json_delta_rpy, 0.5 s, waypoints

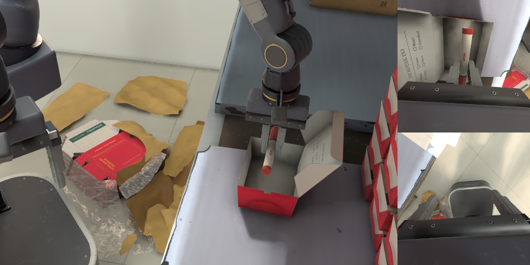R 443 53 278, 0 0 -100, 0 -100 0, 110. L 410 540 104, 0 0 -100, -76 -65 0, 16. Camera 900 11 709, -63 45 -63, 57 82 2

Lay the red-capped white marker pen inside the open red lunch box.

{"right": {"position": {"x": 0.2, "y": 0.1, "z": -0.2}, "rotation": {"roll": 0.0, "pitch": -0.1, "yaw": 0.0}}, "left": {"position": {"x": -0.6, "y": 0.6, "z": -71.2}, "grip": 0.00}}
